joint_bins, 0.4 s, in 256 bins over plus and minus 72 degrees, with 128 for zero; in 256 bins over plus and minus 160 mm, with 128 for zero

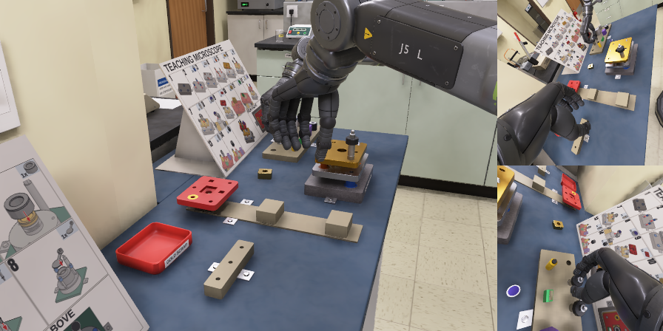R joints 84 34 -77 63 101 -62 -37, 628 -169 55, 0 0 -100, 50 86 0, 21, tips 15 25 125, 24 61 125, 7 62 126, -10 40 66, -22 39 59. L joints 139 77 -119 114 111 -64 -11, 420 299 202, 0 0 -100, -71 71 0, 36, tips 15 -21 124, 21 -72 125, 4 -72 125, -12 -73 122, -27 -75 109. Torso joints 254. Base. Camera 265 906 439, 36 -85 -40, -92 -38 -2

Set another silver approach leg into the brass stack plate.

136 127 129 134 136 115 120 12 128 129 128 128 127 128 128 127 128 128 128 126 128 128 126 128 128 128 128 128 128 128 95 128 128 128 128 128 128 128 128 128 128 128 128 128 128 128 128 128 128 128
